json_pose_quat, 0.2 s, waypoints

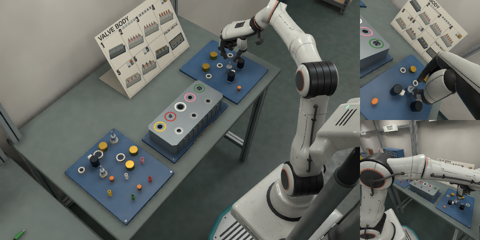R 635 -227 97, 0 0 -100, 89 45 0, 10, tips 21 44 177, 22 89 178, 9 62 105, -14 57 94, -30 56 85. Base. Camera -111 679 1224, 45 -38 -81, -64 -77 0
{"arm": {"position": [0.635, -0.227, 0.097], "rotation": [0.003, -0.525, -0.851, 0.000], "gripper": 0.010, "thumb": [0.021, 0.044, 0.177], "index": [0.022, 0.089, 0.178], "middle": [0.009, 0.062, 0.105], "ring": [-0.014, 0.057, 0.094], "little": [-0.030, 0.056, 0.085]}, "base": [0.000, 0.000, 0.000]}

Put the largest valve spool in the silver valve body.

{"arm": {"position": [0.634, -0.226, 0.085], "rotation": [-0.001, -0.529, -0.849, 0.000], "index": [0.021, 0.089, 0.178]}}
